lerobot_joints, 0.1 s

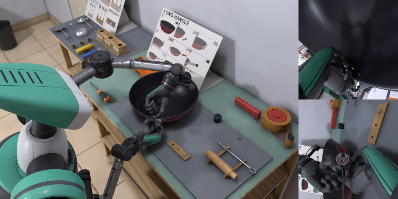R joints 21 4 -45 125 -13 -52 137, 500 129 81, 44 90 8, 76 -32 -57, 0, tips 17 36 106, 19 54 108, 6 44 68, -10 41 60, -22 41 55. L joints 107 38 -89 72 130 -115 130, 499 129 86, -51 -77 -37, 46 -62 64, 4, tips 18 -33 106, 18 -61 108, 6 -43 74, -10 -40 66, -21 -38 58. Torso joints 108. Base. Camera 298 -659 952, 17 71 -68, 95 -30 -8
{"right_j1.pos": 20.8, "right_j2.pos": 3.8, "right_j3.pos": -45.0, "right_j4.pos": 125.3, "right_j5.pos": -13.0, "right_j6.pos": -51.8, "right_j7.pos": 137.0, "right_grip.pos": 0, "right_thumb_x.pos": 17.2, "right_thumb_y.pos": 35.9, "right_thumb_z.pos": 106.4, "right_index_x.pos": 18.7, "right_index_y.pos": 54.5, "right_index_z.pos": 108.2, "right_middle_x.pos": 6.4, "right_middle_y.pos": 43.9, "right_middle_z.pos": 67.8, "right_ring_x.pos": -9.8, "right_ring_y.pos": 41.2, "right_ring_z.pos": 60.4, "right_little_x.pos": -21.6, "right_little_y.pos": 40.6, "right_little_z.pos": 54.9, "left_j1.pos": 107.2, "left_j2.pos": 38.0, "left_j3.pos": -89.4, "left_j4.pos": 72.1, "left_j5.pos": 129.8, "left_j6.pos": -115.1, "left_j7.pos": 130.3, "left_grip.pos": 4, "left_thumb_x.pos": 17.9, "left_thumb_y.pos": -33.3, "left_thumb_z.pos": 106.3, "left_index_x.pos": 18.0, "left_index_y.pos": -60.8, "left_index_z.pos": 107.8, "left_middle_x.pos": 6.4, "left_middle_y.pos": -43.1, "left_middle_z.pos": 74.3, "left_ring_x.pos": -9.9, "left_ring_y.pos": -39.9, "left_ring_z.pos": 65.7, "left_little_x.pos": -21.3, "left_little_y.pos": -38.1, "left_little_z.pos": 58.2, "t1.pos": 108.2, "forward.pos": 0.0, "left.pos": 0.0, "turn_left.pos": 0.0}

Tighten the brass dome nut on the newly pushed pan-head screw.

{"right_j1.pos": 20.8, "right_j2.pos": 3.8, "right_j3.pos": -45.0, "right_j4.pos": 125.2, "right_j5.pos": -13.0, "right_j6.pos": -51.9, "right_j7.pos": 137.0, "right_grip.pos": 0, "right_thumb_x.pos": 17.5, "right_thumb_y.pos": 38.2, "right_thumb_z.pos": 104.5, "right_index_x.pos": 18.8, "right_index_y.pos": 52.2, "right_index_z.pos": 107.0, "right_middle_x.pos": 6.3, "right_middle_y.pos": 43.9, "right_middle_z.pos": 68.5, "right_ring_x.pos": -9.8, "right_ring_y.pos": 41.4, "right_ring_z.pos": 60.2, "right_little_x.pos": -21.3, "right_little_y.pos": 40.6, "right_little_z.pos": 54.9, "left_j1.pos": 107.2, "left_j2.pos": 38.0, "left_j3.pos": -89.4, "left_j4.pos": 72.1, "left_j5.pos": 129.8, "left_j6.pos": -115.1, "left_j7.pos": 130.3, "left_grip.pos": 3, "left_thumb_x.pos": 18.0, "left_thumb_y.pos": -34.8, "left_thumb_z.pos": 106.3, "left_index_x.pos": 18.4, "left_index_y.pos": -58.7, "left_index_z.pos": 107.7, "left_middle_x.pos": 6.3, "left_middle_y.pos": -43.2, "left_middle_z.pos": 74.6, "left_ring_x.pos": -9.9, "left_ring_y.pos": -39.9, "left_ring_z.pos": 64.9, "left_little_x.pos": -21.0, "left_little_y.pos": -39.1, "left_little_z.pos": 58.9, "t1.pos": 108.2, "forward.pos": 0.1, "left.pos": 0.0, "turn_left.pos": 0.0}
